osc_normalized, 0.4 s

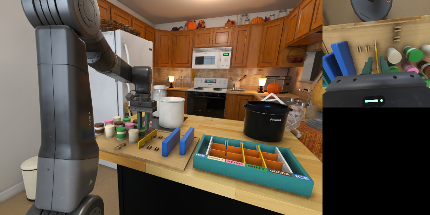R 386 257 101, 0 0 -100, -51 86 0, 22. Base. Camera 66 -331 337, 56 80 -22, 82 -57 2

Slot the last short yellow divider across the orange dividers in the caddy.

[-0.001, 0.000, -0.074, 0.000, 0.000, 0.000, 0.60, 0.000, 0.000, 0.000]
